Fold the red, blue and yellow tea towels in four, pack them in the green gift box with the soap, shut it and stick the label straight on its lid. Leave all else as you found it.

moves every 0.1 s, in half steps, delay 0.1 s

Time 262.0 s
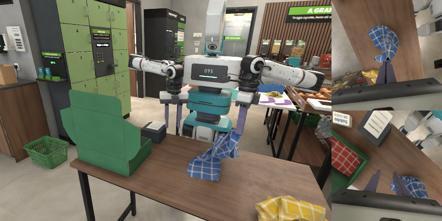C522 R511600448500600501599500511046e460529503 L576586409499600500552500585002e646536429

hold
hold
hold
hold
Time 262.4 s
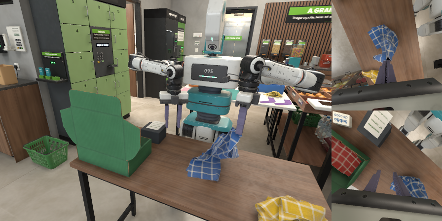C522 R510600448500600501599500512046e460529503 L575586409500600500552500585002e646536429

hold
hold
hold
hold
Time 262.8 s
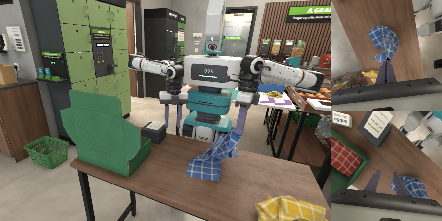C522 R510600448500600501599500512046e460529503 L575586409500600500552500585002e646536429

hold
hold
hold
hold
hold
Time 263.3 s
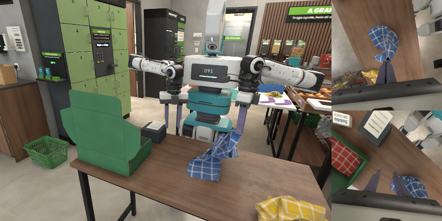C522 R510600448500600501599500512046e460529503 L575586409500600500552500585002e646536429

R513514477499506498500
R525526455497512500497
R529532447498512501500
R528532448498512501500
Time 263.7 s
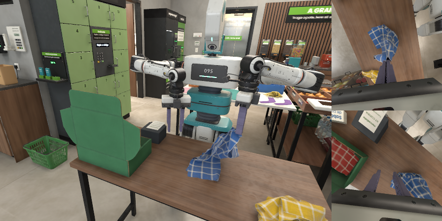C522 R515604440500600500600500505046e466532497 L575586409500600500552500585002e646536429

R527532451500512500500
R529532449499512498500
R528532448497512500500e545514467
R528530448497512500500
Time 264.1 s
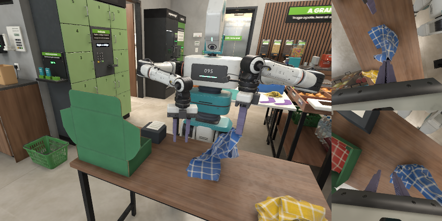C522 R520611431500600501600500497043e473536491 L575586409500600500552500585002e646536429

R529530449497512500500
R527532451498512501500
R521532458498510501500
R514532466497508500497
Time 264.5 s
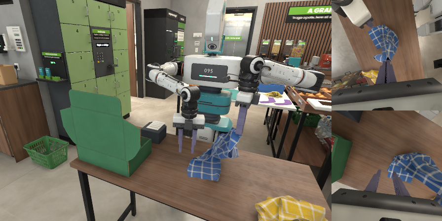C522 R527619419500600500599500487043e488541482 L575586409500600500552500585002e646536429

R511532469497508500497
R512532470498508501500
R512534470500508500500
R511532471499506498500
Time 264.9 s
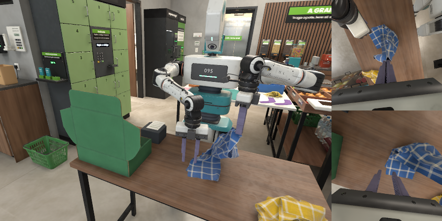C522 R529625413500600500598500481040e495546480 L575586409500600500552500585002e646536429

R506528482497504500500
R502522493
R500520500
R500520500500500500500
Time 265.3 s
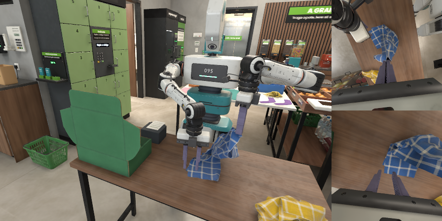C522 R530631410500600499598500479040e502551479 L575586409500600500552500585002e646536429

R500520500
R500518500
R500512500
R500504500
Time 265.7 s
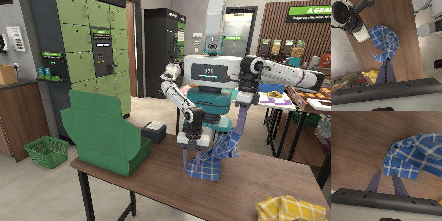C522 R530635410500600500598500479040e503553479 L575586409500600500552500585002e646536429

hold
hold
R499508496
R498516491
R499512496501498502500
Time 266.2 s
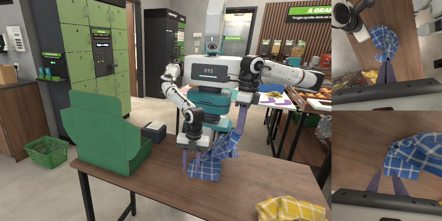C522 R530636409500600500598500479040e505554479 L575586409500600500552500585002e646536429

R499504498
R500500500500500500500
hold
hold
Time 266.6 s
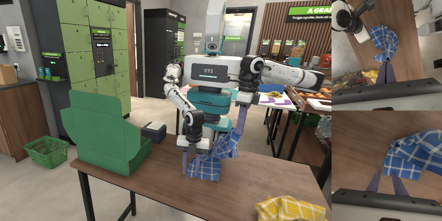C522 R530638409500600500598500479040e506555478 L575586409500600500552500585002e646536429

R500502500
R500506500
R500508500
R500506500
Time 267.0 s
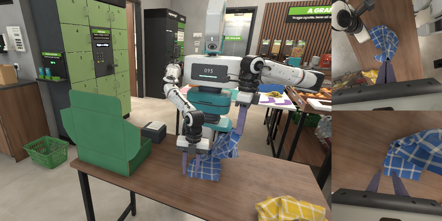C522 R530638409500600500598500479040e506555479 L575586409500600500552500585002e646536429

R500506500
R500506500
R500506500
R499506498
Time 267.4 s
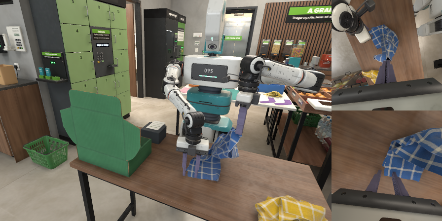C522 R530639409500600500598500479040e507556479 L575586409500600500552500585002e646536429

hold
R500506500500500500495
hold
R500504500
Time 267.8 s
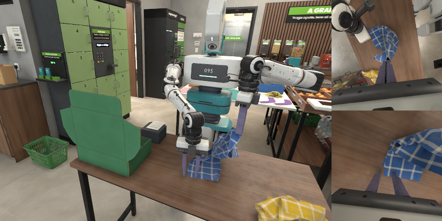C522 R530639409500600500598500480040e507556479 L575586409500600500552500585002e646536429

hold
hold
hold
R497504500500500503494
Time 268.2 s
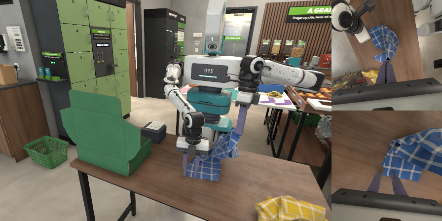C522 R530639409501600500598499479035e507556479 L575586409500600500552500585002e646536429

hold
R496504501500500500494
hold
R494506502501502502494
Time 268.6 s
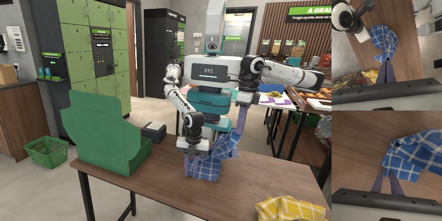C522 R530639409501600500598499480023e507556479 L576586409500600500552500585002e646536429

R494506502
R494506502500500503494
R493506501
R493506501500500500496
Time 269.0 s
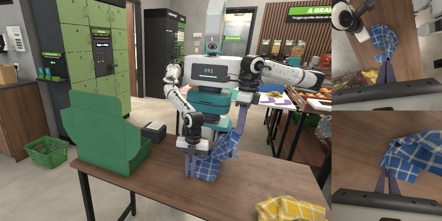C522 R529639409500600500598500479012e506556479 L576586409500600500552500585002e646536429

R494506502
R494506502501500502495
R494508502
R494508502
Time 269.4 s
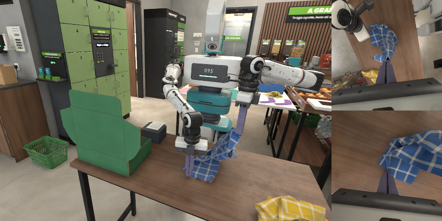C522 R529639409500600500598500479002e506556479 L575586409500600500552500585002e646536429

hold
R493508501
hold
R494506502
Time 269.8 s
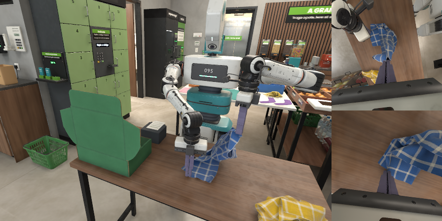C522 R528639409500600500598500479002e505556479 L576586409500600500552500585002e646536429

hold
R496508501
hold
hold
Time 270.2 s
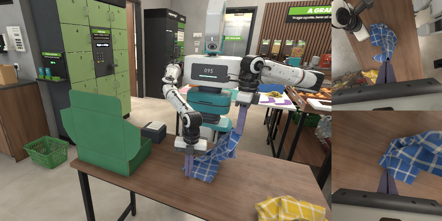C522 R528639409500600500598500479002e505556479 L576586409500600500552500585002e646536429

hold
R497492502500502500500 L502496499500498500500
R495474504500504500500 L503492500
R498462504500506500500 L504488502500496500500
R501460504500506500500 L505486503
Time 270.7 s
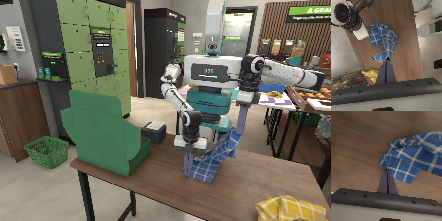C522 R527637409500600500597500478002e503555479 L576585409500600500552500586002e646536429

R500462503500506500500 L507488502500496500500
R498462504500506500500 L506490501e508486504
R494456515500514500500 L510486503500496500500e509478505
R493452526500524500500 L514482505e512482506
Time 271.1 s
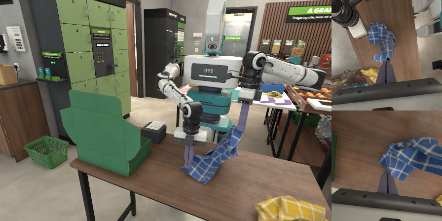C522 R527628410500600500596500473002e499550479 L577582410500600500549500587002e647534430

R491450530500528500500 L515482503500496500500e512488506
R492448529502530499500 L515482503
R493448531502530499500e465462514 L515482503502498499500
R492448532502528499500 L515482503500498500500e513482507
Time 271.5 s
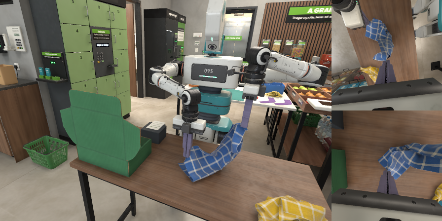C522 R525616417500600499588500452002e487541483 L581578411500600500547500588002e650530431

R491450530502528499500 L515482503500496500500e515478509
R492450529502528499500 L515482503e511484507
R492450529501528502500 L515482503500496500500e513490507
R491450530501530502500 L515482503e511488507
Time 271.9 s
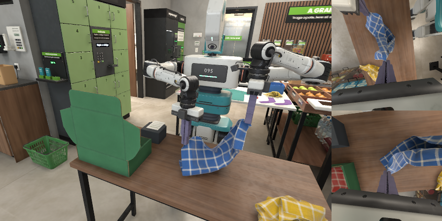C522 R523604424500600499575499434002e480533487 L584574411500600500545500589002e654527433

R491448530502530499500 L517482502500496500500e511488507
R491448530502528499500 L517482505e511488507
R489454531500530500500 L516484508502498499500e512486509
R489458534500530500500 L516486508e513486510
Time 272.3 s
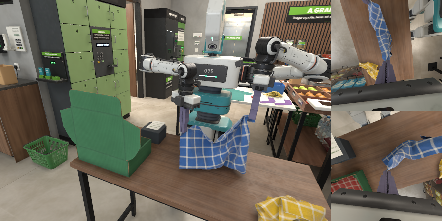C522 R521594430500600499561500421002e476528490 L587570412499600500543500590002e656525435

R487460535502530499500 L516488508500498500500e516488510
R487460535502532499500 L516488508e516488510
R487460533500532500500 L516486510500498500500e514486512
R486460534501532502500 L516488510e514488512
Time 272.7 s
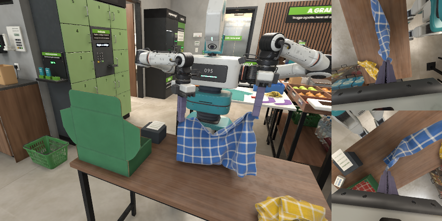C522 R518584438500600499537499407002e470521497 L591567414500600500542500591002e660521438

R486458534503532500500 L517486509500498500500
R487458535502532499500 L517486509
R487460535500530500500 L515488509500498500500
R486460534500530500500 L515488509e513492510
